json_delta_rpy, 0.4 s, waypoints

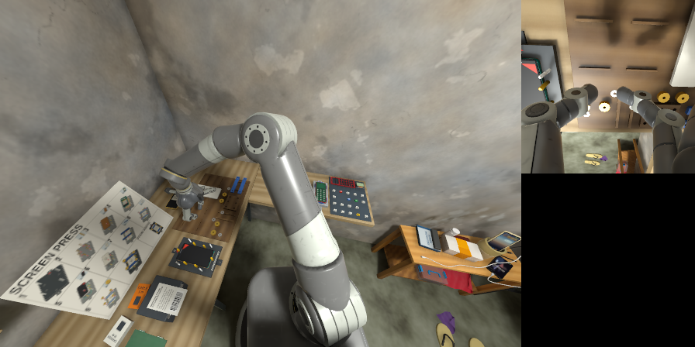R 452 430 107, 2 0 -100, 96 -29 2, 24, tips 0 -26 175, 30 123 159, 0 21 177, -30 125 157. Base. Camera 19 153 831, 67 -3 -74, -5 -100 0

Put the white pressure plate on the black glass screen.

{"arm": {"position": {"x": 154.7, "y": 2.7, "z": -12.2}, "rotation": {"roll": -0.5, "pitch": -1.0, "yaw": -0.9}, "grip": 0.21, "thumb": {"thumb_x": 0.0, "thumb_y": -3.2, "thumb_z": 1.1}, "index": {"index_x": 0.0, "index_y": 2.6, "index_z": -2.1}, "middle": {"middle_x": 0.0, "middle_y": 4.9, "middle_z": 1.6}, "ring": {"ring_x": 0.0, "ring_y": 0.0, "ring_z": -0.2}}, "base": {"forward": -0.1, "left": 0.0, "turn_left": 0.0}}
